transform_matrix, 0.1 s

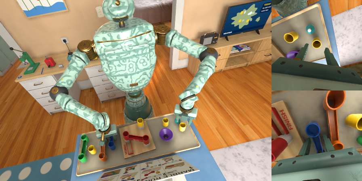R 458 -216 45, 0 -1 -100, 4 -100 1, 42. L 483 231 103, -1 1 -100, 55 84 1, 55. Base. Camera 883 -35 814, -72 4 -69, 18 98 -13
right matrix: 0.999 0.037 0.000 0.458 0.037 -0.999 -0.006 -0.216 0.000 0.006 -1.000 0.045; gripper: 0.042
left matrix: -0.838 0.545 -0.006 0.483 0.545 0.838 0.013 0.231 0.012 0.008 -1.000 0.103; gripper: 0.055
base: 0.000 0.000 0.000

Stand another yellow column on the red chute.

right matrix: 0.999 0.036 0.001 0.457 0.036 -0.999 -0.006 -0.217 0.001 0.006 -1.000 0.041
